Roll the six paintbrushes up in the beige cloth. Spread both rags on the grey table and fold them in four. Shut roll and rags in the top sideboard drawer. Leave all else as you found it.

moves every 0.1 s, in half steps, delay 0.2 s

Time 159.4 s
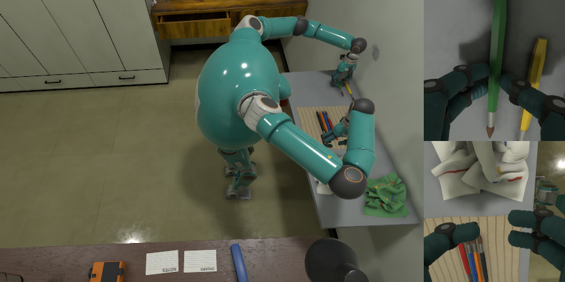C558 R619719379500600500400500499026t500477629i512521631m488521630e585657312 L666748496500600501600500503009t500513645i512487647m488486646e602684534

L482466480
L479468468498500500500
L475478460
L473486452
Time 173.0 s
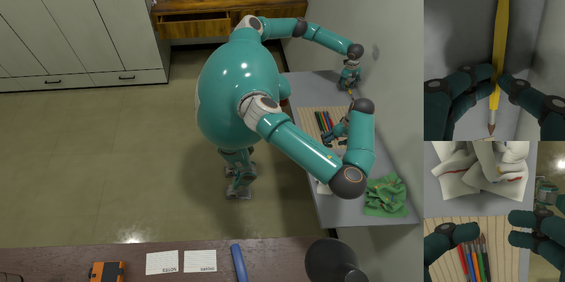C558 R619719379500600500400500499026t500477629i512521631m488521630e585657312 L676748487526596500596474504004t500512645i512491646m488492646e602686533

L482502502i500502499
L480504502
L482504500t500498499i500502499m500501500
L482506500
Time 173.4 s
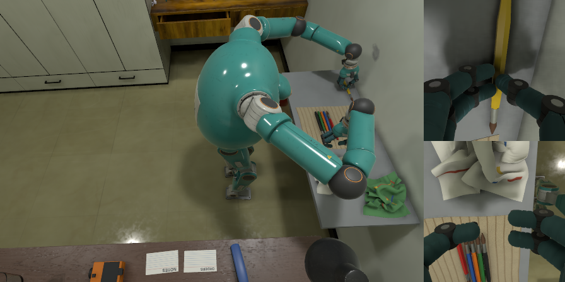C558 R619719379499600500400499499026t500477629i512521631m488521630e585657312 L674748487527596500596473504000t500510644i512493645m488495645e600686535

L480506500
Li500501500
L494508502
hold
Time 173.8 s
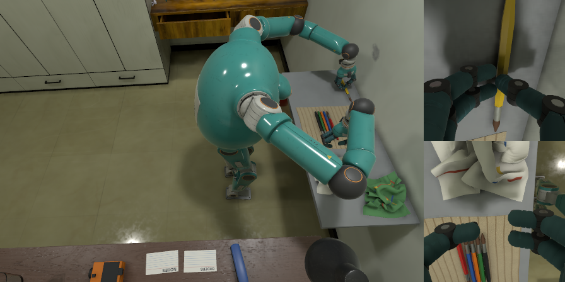C558 R619719379499600500400499499026t500477629i512521631m488521630e585657312 L670748487527596500596473504000t500508643i512494645m488496645e599686537

Lt500501501
hold
L500500500t500500503i500501502m500500502
hold
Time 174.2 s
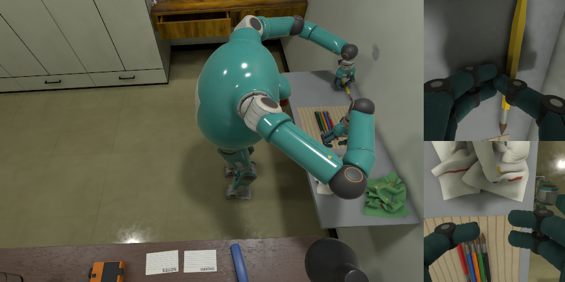C558 R619719379499600500400499499026t500477629i512521631m488521630e585657312 L670749488526597500596474504000t500508643i512494645m488496645e599686538

Lt500498501i500502501
Lm500502499
L500498500i500501499
L498490500t500503500i500496500m500496500
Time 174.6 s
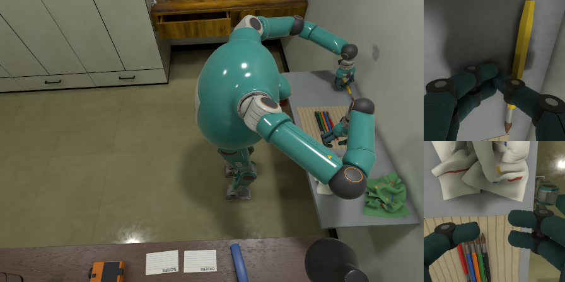C558 R619719379500600500400500499026t500477629i512521631m488521630e585657312 L670749488526597500596474504000t500507646i512495647m488496647e599686538

L500484500t500509500i500489500m500489500
L502482500500500502500t500511500i500487500m500487500
L506484500500500506500t500509500
L512488500500500510500
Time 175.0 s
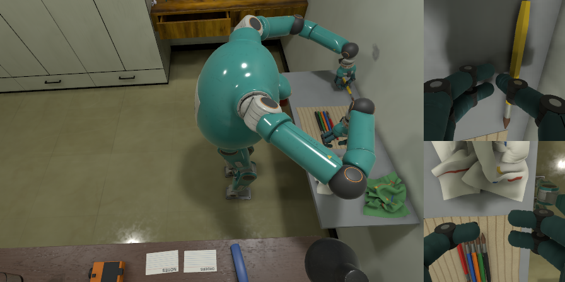C558 R619719379500600500400500499026t500477629i512521631m488521630e585657312 L670746488526597500596474504005t500512645i512490646m488490646e599685538

L514492502500500512500
L516500502500498512500
L516504500500498512500
L512510500500500510500m500499500
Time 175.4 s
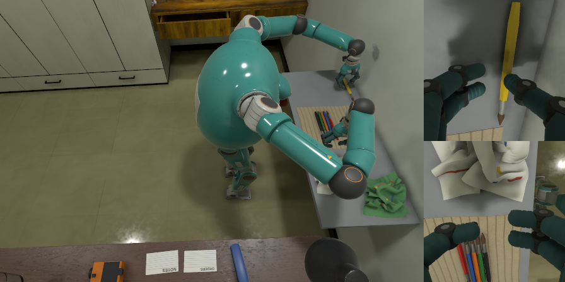C558 R619719379499600500400500499026t500477629i512521631m488521630e585657312 L672744488519598500598481504019t500519645i512482646m488483646e601683535

L508512500500500506500
L504516500
L502516500
hold
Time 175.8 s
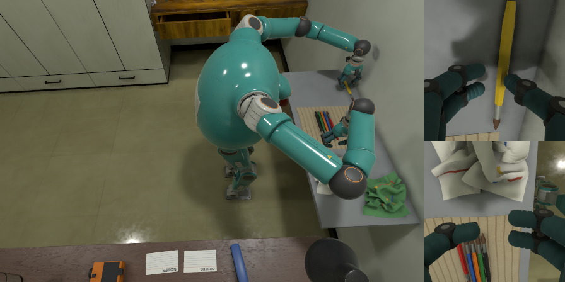C558 R619719379499600500400499499026t500477629i512521631m488521630e585657312 L674746488512599500599488505020t500519645i512482646m488482646e604683530

hold
hold
hold
hold
L502502500
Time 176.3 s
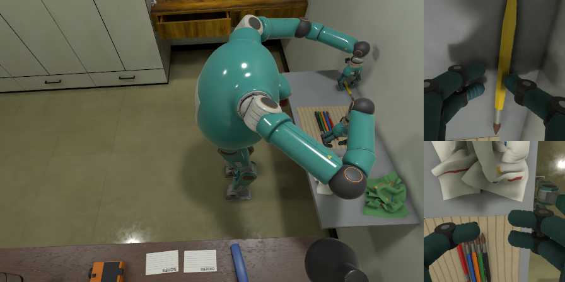C558 R619719379500600500400500499026t500477629i512521631m488521630e585657312 L674748488513599500599487505020t500519645i512482646m488482646e604684529

L502504500
L500506500
L498506500
L498506500
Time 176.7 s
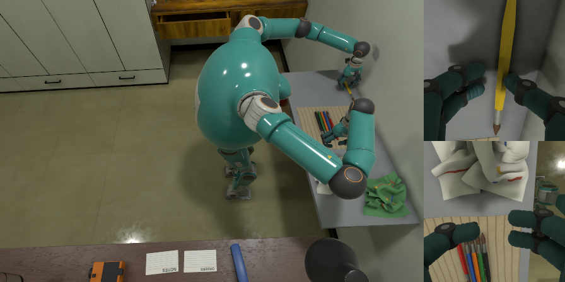C558 R619719379500600500400500499026t500477629i512521631m488521630e585657312 L675748488513599500599487505020t500519645i512482646m488482646e604684529

L498508500
L500500500
hold
hold
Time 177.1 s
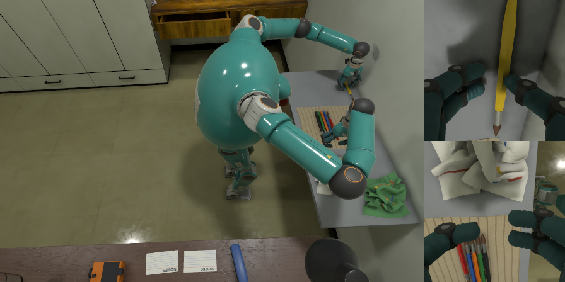C558 R619719379499600500400499499026t500477629i512521631m488521630e585657312 L675748488513599500599487505020t500519645i512482646m488482646e604684529

hold
Lt500499500
hold
hold
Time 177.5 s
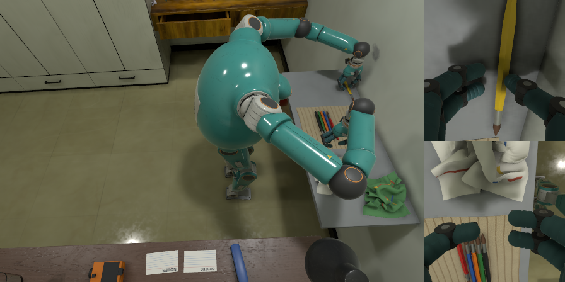C558 R619719379499600500400499499026t500477629i512521631m488521630e585657312 L675748488513599500599487505020t500520645i512482646m488482646e604684529

Lt500500501i500504500m500504500
Lt500501500
Li500504500m500504500
Li500504500m500504500
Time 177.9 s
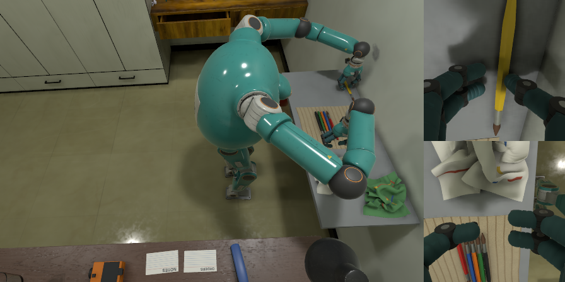C558 R619719379500600500400500499026t500477629i512521631m488521630e585657312 L675748488513599500599487505019t500520646i512484646m488484646e604684529

Li500504500m500504500
Li500504500m500504500
Li500505500m500504500
Lm500504500
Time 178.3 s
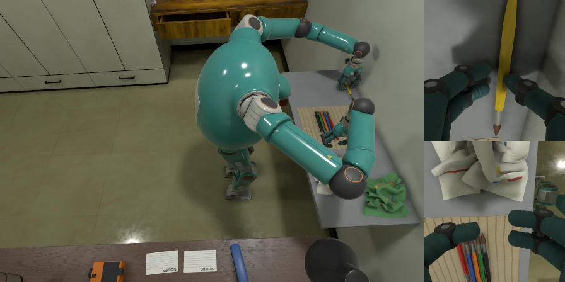C558 R619719379499600500400499499026t500477629i512521631m488521630e585657312 L675748488513599500599487505015t500520645i512488646m488488646e604684529

Li500505500m500504500
Li500504500m500505500
Lt500498500i500501500m500501500
Lt500495499i500502499m500502499
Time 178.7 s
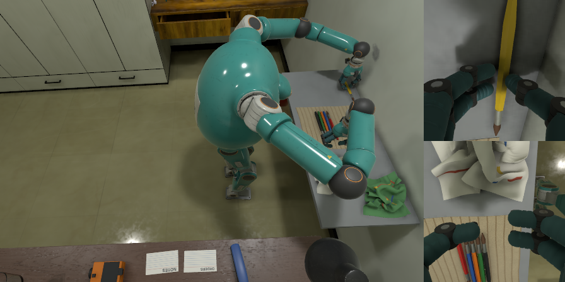C558 R619719379500600500400500499026t500477629i512521631m488521630e585657312 L675748488513599500599487505010t500520645i512493647m488493646e604684529

Lt500495498i500501498
Lt500494499i500503499m500503499
Lt500496499
hold
